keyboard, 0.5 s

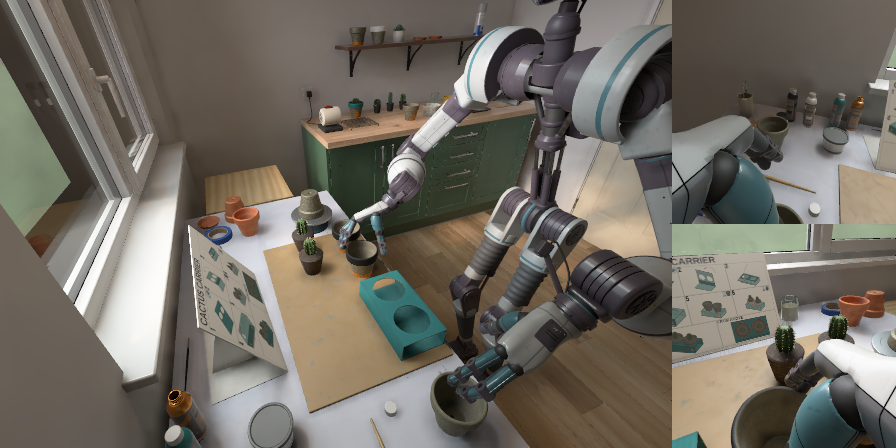R 60 651 845, -15 85 -51, -96 0 29, 119, tips 21 -14 152, 30 130 154, 6 130 154. L 233 534 355, -44 82 36, 62 0 78, 119, tips 21 14 152, 30 -129 154, 6 -131 154. Base. Camera 760, -3 55 84, 100 5 0

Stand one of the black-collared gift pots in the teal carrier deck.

R> a2 f6 s3 x1 thumb 0 2 0 index 0 -1 0 middle -1 -2 0
